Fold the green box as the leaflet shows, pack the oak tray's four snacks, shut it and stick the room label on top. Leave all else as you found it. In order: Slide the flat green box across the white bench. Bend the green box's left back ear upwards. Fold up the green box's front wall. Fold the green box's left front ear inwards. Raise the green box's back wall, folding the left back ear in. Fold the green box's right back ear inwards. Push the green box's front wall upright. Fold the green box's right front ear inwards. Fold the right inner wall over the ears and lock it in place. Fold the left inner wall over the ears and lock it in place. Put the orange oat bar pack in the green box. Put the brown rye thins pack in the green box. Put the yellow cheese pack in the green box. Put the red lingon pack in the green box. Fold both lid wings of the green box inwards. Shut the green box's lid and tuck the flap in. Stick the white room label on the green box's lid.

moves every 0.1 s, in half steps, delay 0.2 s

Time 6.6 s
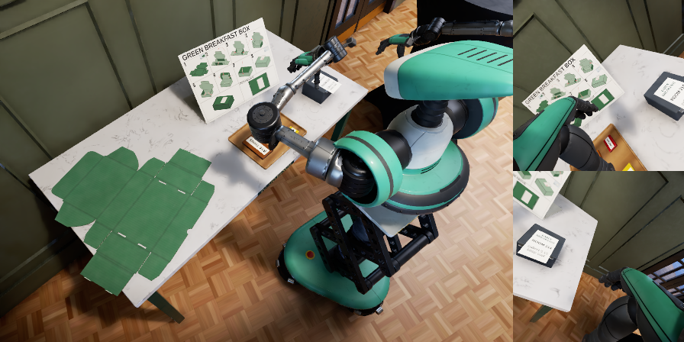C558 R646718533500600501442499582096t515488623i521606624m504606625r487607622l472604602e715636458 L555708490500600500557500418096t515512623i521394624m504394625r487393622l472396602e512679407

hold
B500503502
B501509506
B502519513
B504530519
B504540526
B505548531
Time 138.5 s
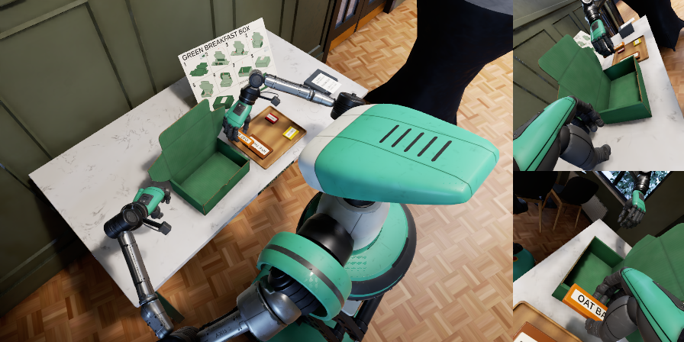C558 R488735437499600499436498423029t515521624i521565625m504565626r488564622l472562609e582704445 L435731364504599517477517404030t515475624i521430625m504431625r487430621l472428609e467699263

R435536432500498502500e443512475
R445548447
R469568469
R489582489
R502590500t500510499r500497499
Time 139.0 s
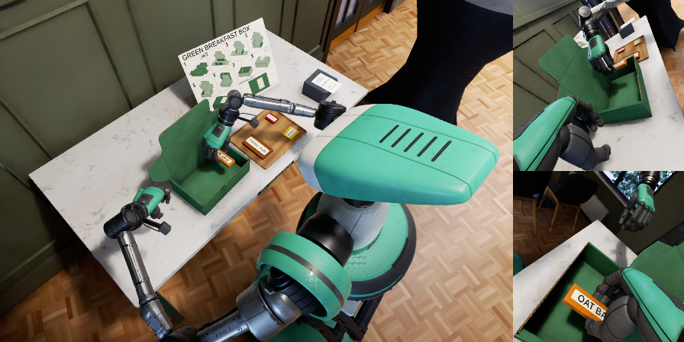C558 R473746422499600499437498422029t515521624i521565625m504565626r488564622l472562609e569708439 L435731364504599517477517404030t515475624i521430625m504431625r487430621l472428609e467699263

R502584500
R500562500
R500538500500500500500
R500524500
R502520500
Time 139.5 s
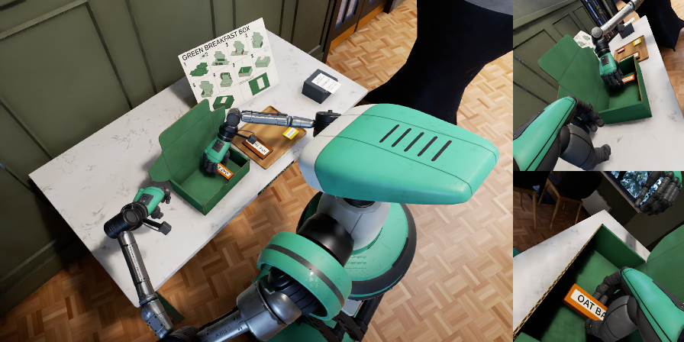C558 R473764422499600498437498422029t515520625i521565625m504565626r488564622l472562609e569714435 L435731364504599517477517404030t515475624i521430625m504431625r487430621l472428609e467699263

R502512500
hold
hold
hold
Rt500508498i500496499m500498499r500498499
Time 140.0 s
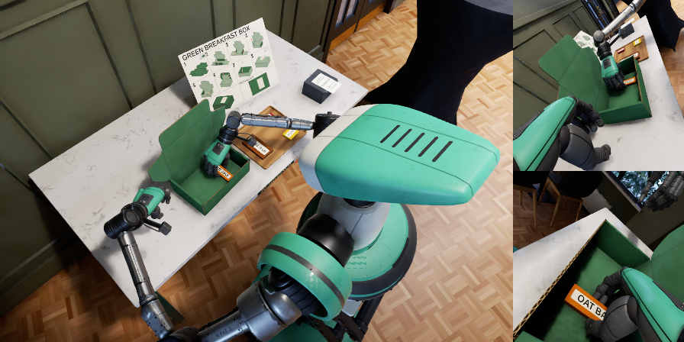C558 R473766422499600499437498422029t515520625i521565625m504565626r488564622l472562609e569714434 L436731364504599517477517404030t515475624i521430625m504431625r487430621l472428609e467699263

Rt500503500i500499500m500499500r500499500
Rt500499500i500501500m500501500r500501500l500501500
Rt500499500m500502500r500502500l500502500
Rt500498500i500502500m500502500r500502500l500503500
Rt500497500i500503500m500503500r500503500l500503500
Rt500494500i500507500m500507500r500507500l500507500
Rt500492500i500509500m500510500r500512500l500512500
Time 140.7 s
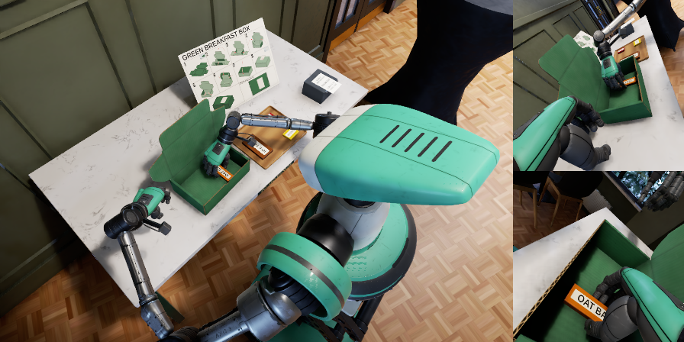C558 R473766422499600499437498422034t515519625i521568625m504567626r488566622l472565609e569714434 L436731364504598517477517404030t515475624i521430625m504431625r487430621l472428609e467699263

Rt500492500l500513500
Ri500504500l501510500
hold
hold
R502500502
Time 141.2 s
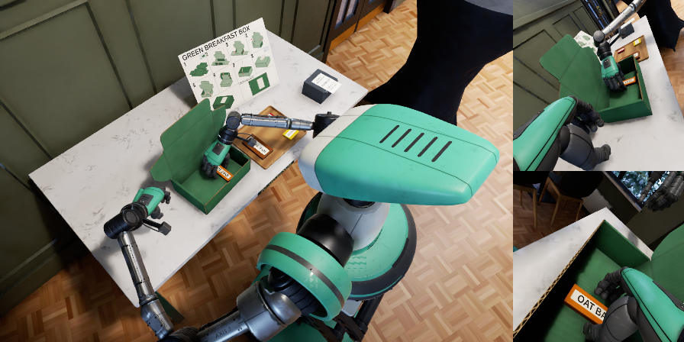C558 R473766422499600499437498422049t515513624i521577626m504577626r488578622l473580610e569714434 L435731364504598517477517404030t515475624i521430625m504431625r487430621l472428609e467699263

R502488502
R500468502t500499500
R500438500t500502500
R500416500t500505500
R500404500t500505500
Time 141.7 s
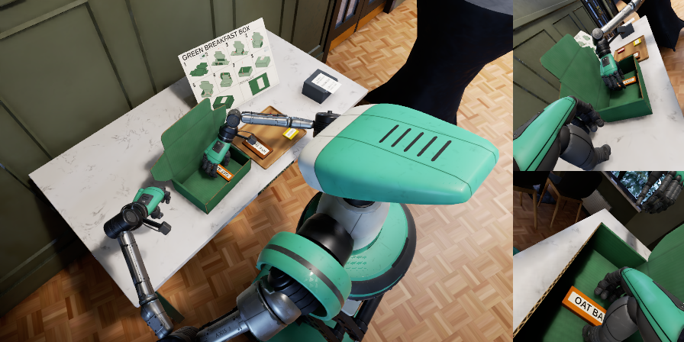C558 R473760422499600499437498422051t515511624i521577626m504577626r488578622l473580610e569713436 L435731364504599517477517404030t515475624i521430625m504431625r487430621l472428609e467699263

R500406502e494466521
R500438500e495474515
R500474500
hold
hold
